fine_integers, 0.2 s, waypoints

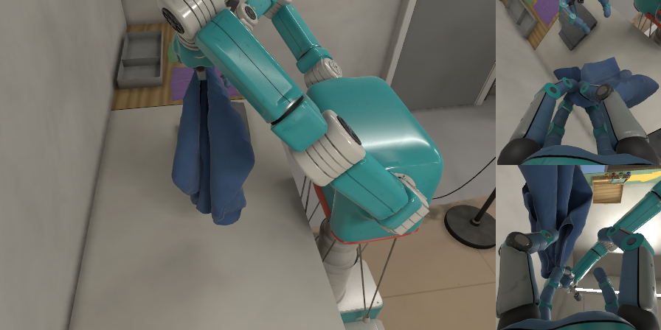R 349 -56 486, 16 97 -21, -67 26 70, 66, tips 0 -40 123, 39 0 123, 0 39 123, -39 0 123. L 437 76 592, -4 -64 -76, -100 5 1, 3, tips 0 7 124, 9 0 124, 0 -10 125, -11 0 124. Base. Camera 444 736 946, -11 -72 -69, -99 15 0
34855,-5578,48604,-6278,19831,15013,6573,0,-3978,12295,3935,0,12330,0,3935,12330,-3935,0,12330,43659,7563,59197,17693,-18447,6367,281,0,659,12418,899,0,12424,0,-962,12458,-1088,0,12417,0,0,0

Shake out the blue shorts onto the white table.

35068,-4071,49006,-6501,19433,15389,6636,0,-4002,12299,4012,0,12327,0,4011,12327,-4011,0,12327,43412,7511,59148,16877,-19033,6057,46,0,-2486,9781,-3077,0,8511,0,3030,8574,2940,0,8582,0,0,0
